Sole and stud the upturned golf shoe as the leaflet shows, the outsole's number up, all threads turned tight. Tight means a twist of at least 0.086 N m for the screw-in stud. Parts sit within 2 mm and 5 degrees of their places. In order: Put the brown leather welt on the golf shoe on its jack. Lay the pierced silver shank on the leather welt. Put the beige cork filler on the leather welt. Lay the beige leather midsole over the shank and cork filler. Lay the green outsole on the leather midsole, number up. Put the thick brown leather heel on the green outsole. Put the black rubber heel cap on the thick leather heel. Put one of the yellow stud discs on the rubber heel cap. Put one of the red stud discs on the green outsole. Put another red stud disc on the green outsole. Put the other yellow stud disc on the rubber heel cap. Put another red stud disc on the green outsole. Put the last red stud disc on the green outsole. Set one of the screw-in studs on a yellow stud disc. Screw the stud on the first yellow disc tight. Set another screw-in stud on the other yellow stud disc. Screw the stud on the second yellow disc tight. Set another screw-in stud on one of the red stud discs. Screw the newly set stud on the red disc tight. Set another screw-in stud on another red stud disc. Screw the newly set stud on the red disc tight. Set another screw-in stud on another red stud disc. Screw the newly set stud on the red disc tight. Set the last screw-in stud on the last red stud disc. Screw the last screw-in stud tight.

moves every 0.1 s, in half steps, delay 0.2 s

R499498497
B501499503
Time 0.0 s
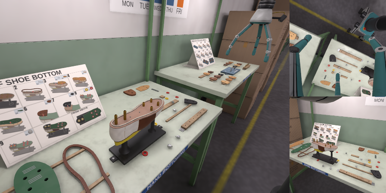C527 R634536445500600500427500431175t500404700i583548700m417548700e720454423

B505498512
R499498497 B510496525
B516494538
B520492550
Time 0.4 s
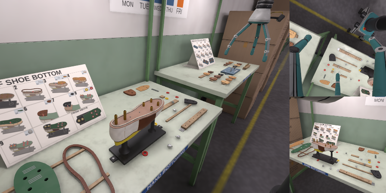C527 R631536446500600500429500430175t500404700i583548700m417548700e718454425

B525491560
B528490568
B531489574
B532489578
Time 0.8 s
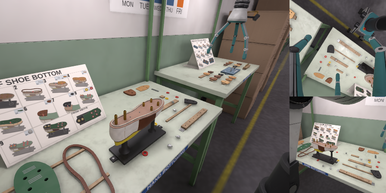C527 R603536455500600500443500418175t500404700i583548700m417548700e691454451

B533488580
B533488580
B532489577
B530490572
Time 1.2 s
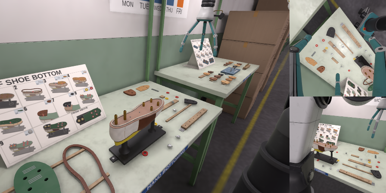C527 R570536459500600500460500408175t500404700i583548700m417548700e662453469

B527490565
B523491557
B519493546
B514495534
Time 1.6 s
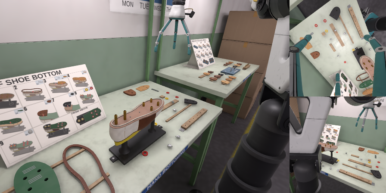C527 R537536456501600500479500402175t500404700i583548700m417548700e623453485

B508497521
hold
hold
hold
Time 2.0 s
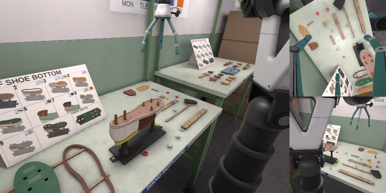C527 R522536452501600500488500401175t500404700i583548700m417548700e603453490

hold
hold
hold
hold
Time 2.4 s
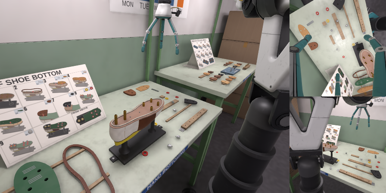C527 R523536452500600500488500401175t500404700i583548700m417548700e603454490

hold
hold
R491500476500494500500t500503500i497499500m503499500
R479502453500486500500t500509500i492496500m508496500
R464506423500466500500t500512500i490494500m510494500
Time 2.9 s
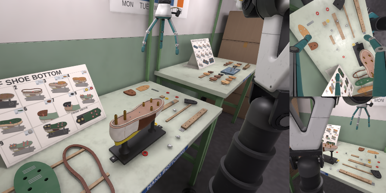C527 R523536452500600500488500401175t500404700i583548700m417548700e603454490

R454510403500446500500t500511500i491494500m509494500
R449512393499430502500t500511500i491494500m509494500
R451510393499420502500t500501500i499499500m501499500
R453510398499416502500t500511501i486492502m514492502
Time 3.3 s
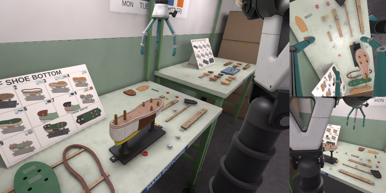C527 R518538442501600500504500400154t500416700i573542700m427542700e592443485

R456508404497416501500t500502500i499500500m501500500
R456510408497416501500t500503499i498499499m502499499e416494466
R460508411497416501500t500505500i495497500m505497500e422502468
R461508414497416501500t500522501i473484501m527484501
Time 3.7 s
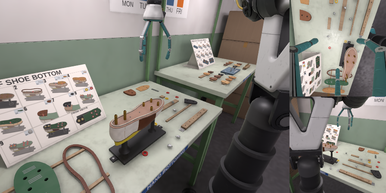C527 R509540423501600501555500416134t500426700i563536701m437536701e569434474

R462508416497418501500t500503500i498499500m502499500
R462508416499418502500t500493499i508505498m492505498
R463510414499416502500
R461508414499416502500i507504499m493504499e428516456
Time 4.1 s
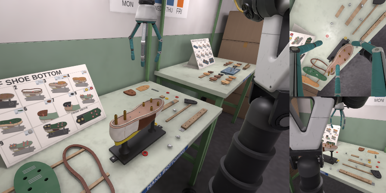C527 R502542410501600500585499448100t500440701i547527701m452527701e558433469

R460510411497416501500e430522456
R458508410497418501500e429524452
R458510409499418502500e427542459
R458510404499418502500e418594475
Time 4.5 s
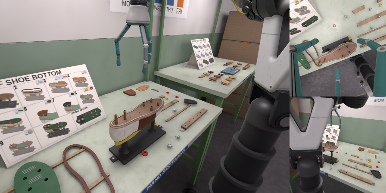C527 R494544394500600500600500501135t500426699i564537700m436537700e542435457

R464510417499430502500e426620495
R477506448e453598503
R490500480499482502500e483548507
hold
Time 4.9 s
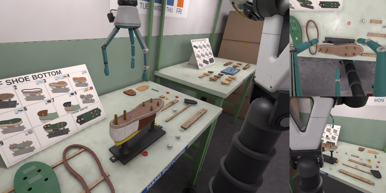C527 R488546380500600500591499541135t500426699i564537700m436537700e531446453

hold
hold
hold
hold
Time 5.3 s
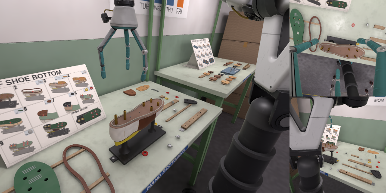C527 R486546378500600500587500549135t500426699i564537700m436537700e529452453

R504496495
R504496493
hold
hold
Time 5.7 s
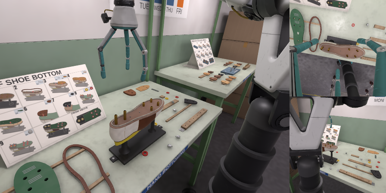C527 R487546378500600500588500548135t500426699i564537700m436537700e529452453

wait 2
R503496499
R501496504500502500500
R500492513502504501500
R499490523502506501500
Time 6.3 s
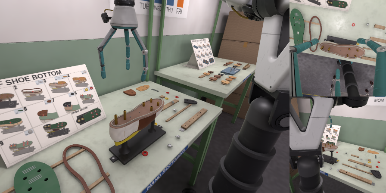C527 R487546378500600500588500548135t500426699i564537700m436537700e528452453

R498486531503508503500
R497482541505510504500e527480521
R497478549505512504500e533472521
R498474558506514502500e538468525
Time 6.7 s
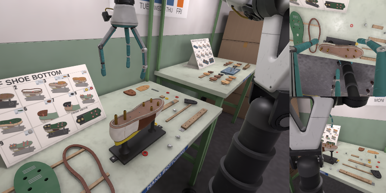C527 R486544382499600501589501545135t500426699i564537700m436537700e532450456

R497470566508516502500e543470529
R498466577507518504500e550470533
R502464583507520504500e558468536
R507460588505522504500e563468538
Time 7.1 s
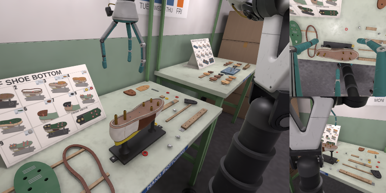C527 R485541391497600504592501539135t500426699i564537700m436537700e536446459

R512456592505524504500e569468539
R515454595504526506500e577472542
R521454597503528505500e583474542
R527456597501530504500e589480544
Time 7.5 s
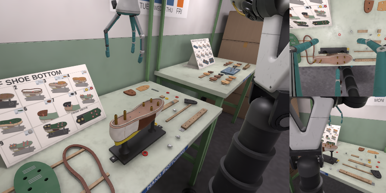C527 R486534409495600508597503525135t500426699i564537700m436537700e550438467

R532456597498532506500e593486543
R537458594496532505500e597494544
R543462588492532504500e601500544
R549466581488532505500e601512544
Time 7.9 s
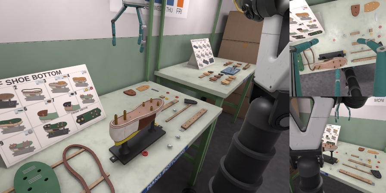C527 R490526426493599508600506507135t500426699i564537700m436537700e566435474

R552472572486530504500e604520542
R553478564484530503500e602530542
R554486553480528502500e597538538
R554494547480524502500e593550539
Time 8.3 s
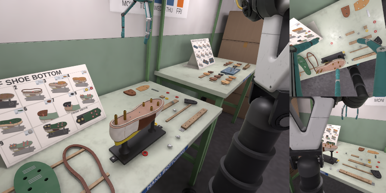C527 R496521439492600503599509490135t500426699i564537700m436537700e579436479

R553504543480520502500e587562537
R551516538483516501500e579570534
R548526534485512499500e568578531
R544534527487508500500e555584526
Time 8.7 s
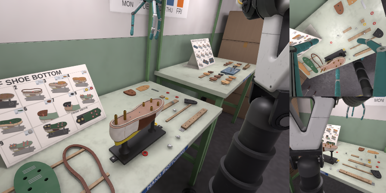C527 R506521448489599491596508473135t500426699i564537700m436537700e599447487

R539542517490504499500e549586524
R533546502488500498500
R526548490488496498500e522592518
R516548476488492498500e507600517
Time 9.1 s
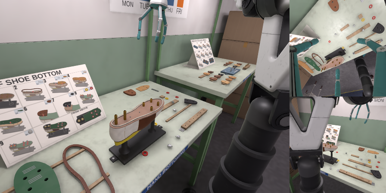C527 R514527453488598484595506468135t500426699i564537700m436537700e608460491

R510546463488488498500e494594513
R502544450490484499500e480588510
R496542442490480499500e473580506
R491536436492478499500
